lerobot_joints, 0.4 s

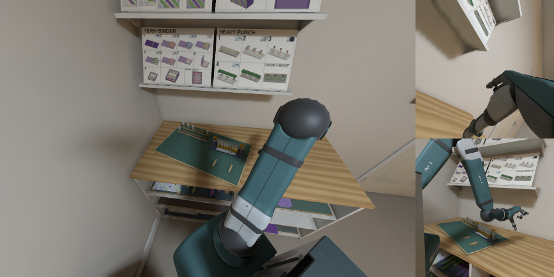R joints 68 24 135 -64 0, 281 -517 221, 28 -69 -67, 24 -62 74, 71, tips 15 -12 123, 15 104 124, 6 43 74. Torso joints 663. Base. Head -30 44. Camera 11 132 770, 63 -36 -69, -50 -87 0
{"j1.pos": 68.4, "j2.pos": 23.6, "j3.pos": 135.3, "j4.pos": -63.9, "j5.pos": 0.3, "grip.pos": 74, "thumb_x.pos": 14.9, "thumb_y.pos": -12.2, "thumb_z.pos": 123.0, "index_x.pos": 14.9, "index_y.pos": 104.2, "index_z.pos": 124.2, "middle_x.pos": 6.4, "middle_y.pos": 43.5, "middle_z.pos": 74.3, "t1.pos": 663.4, "forward.pos": 0.0, "left.pos": 0.0, "turn_left.pos": 0.0, "pan.pos": -29.7, "tilt.pos": 43.5}

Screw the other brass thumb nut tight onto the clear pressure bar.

{"j1.pos": 69.0, "j2.pos": 24.3, "j3.pos": 135.1, "j4.pos": -65.8, "j5.pos": 0.1, "grip.pos": 74, "thumb_x.pos": 14.8, "thumb_y.pos": -11.8, "thumb_z.pos": 122.7, "index_x.pos": 14.9, "index_y.pos": 106.1, "index_z.pos": 123.5, "middle_x.pos": 6.4, "middle_y.pos": 43.5, "middle_z.pos": 73.5, "t1.pos": 663.4, "forward.pos": 0.0, "left.pos": 0.0, "turn_left.pos": 0.0, "pan.pos": -29.7, "tilt.pos": 43.5}
